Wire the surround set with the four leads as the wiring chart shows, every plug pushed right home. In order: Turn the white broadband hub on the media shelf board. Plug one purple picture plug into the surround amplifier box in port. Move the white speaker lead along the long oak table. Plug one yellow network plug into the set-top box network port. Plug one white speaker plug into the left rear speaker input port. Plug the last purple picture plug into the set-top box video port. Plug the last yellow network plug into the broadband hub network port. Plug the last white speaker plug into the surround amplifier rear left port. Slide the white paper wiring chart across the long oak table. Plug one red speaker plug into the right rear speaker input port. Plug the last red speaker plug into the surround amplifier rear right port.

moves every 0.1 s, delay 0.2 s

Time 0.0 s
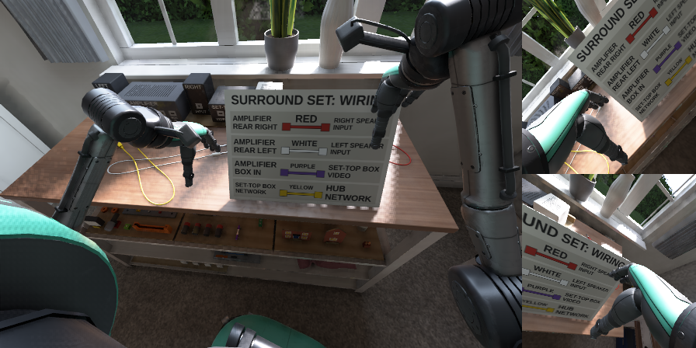C549 R557560339500600500537500593096t515488623i521606624m504606625r487607622l472604602e575574266 L464583339500600500462500407096t515512623i521394624m504394625r487393622l472396602e406585269 E522541

hold
Lt500501499i500498499
Lt500508497i500491496m500495498r500498499
Lt499515492i500484491m500490494r500492495l499495497
Lt501520487i500479485m500482487r500485490l499489492
Lt501516487i500484488m500482486r500483488l498483485
Lt499509491i500490490l499487488
Lt499505495m500494495r500492494
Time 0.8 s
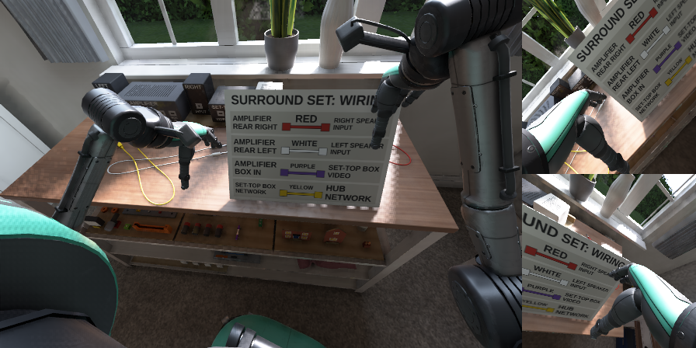C549 R557560339500600500538500593096t515488623i521606624m504606625r487607622l472604602e575574266 L464583339500600500462500407096t516529614i521377615m504379616r487381614l471387596e406585269 E522541

Lt500501498r500495495l499496495
Lt500499500i500501500m500499500r500497498l500498497
L498502504t500499500r500499499
L494506510t500500501i500502501l500500501
L487512519500500501500m500501500r500503502
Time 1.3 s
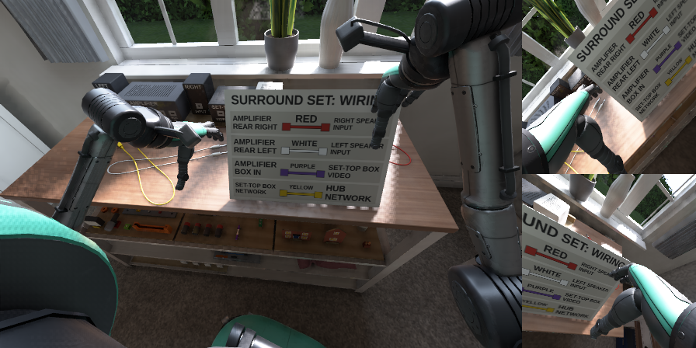C549 R557560339500600500538500593096t515488623i521606624m504606625r487607622l472604602e575574266 L464583339500600500462500407096t515536607i521371608m504370609r487370605l470378587e406585269 E522541

L481519529501501501500t500495504i500503502m500503501r500505504l501502502
L477523536501501501500t500498502i500502502m500503503r500502502l501502502
L475525539501500502500t500496504i500504503m500504504r500503503l501502502
L472523538502500502500t500497503i500504503m500504504r500503503l501502502
L468521535502501502500t500496503i500502502m500502502
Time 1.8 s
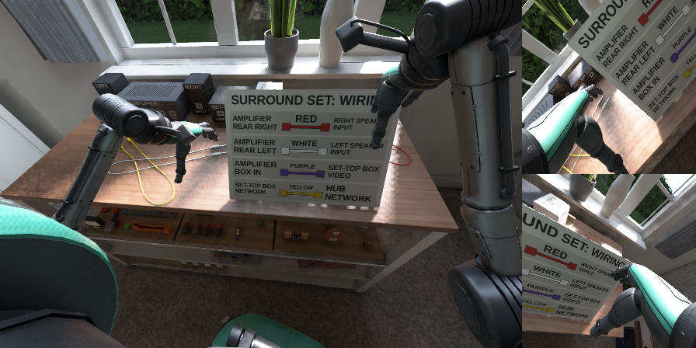C549 R557560339500600500538500593096t515488623i521606624m504606625r487607622l472604602e575574266 L456592353499600500461499408096t515533610i521374610m504373611r487374608l471380589e405584270 E522541

L461518530t500493504i500503502m500502501
L455515525502500501500t500501500i500501501m500502501
L452513521502500502500t500497501i500502501m500503501
L451512519t500488505i500507503m500505502
L450511519501501502500t500499500i500500501m500501500
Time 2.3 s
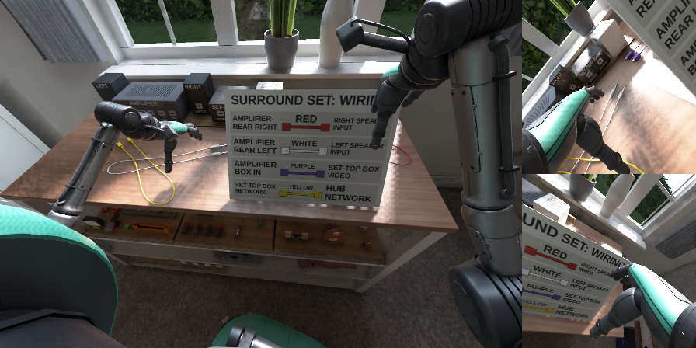C549 R557560339500600500538500593096t515488623i521606624m504606625r487607622l472604602e575574266 L439602369496600501460500408096t515527614i521378613m504377614r487377611l471381590e404582272 E522541

L450512519501501502500t500495503i500502502m500501501
L451511519t500490505i500505502m500503501
L451512519501500502500
L451511518502500502500t500511494i500495497m500497499
L451511516502501502500
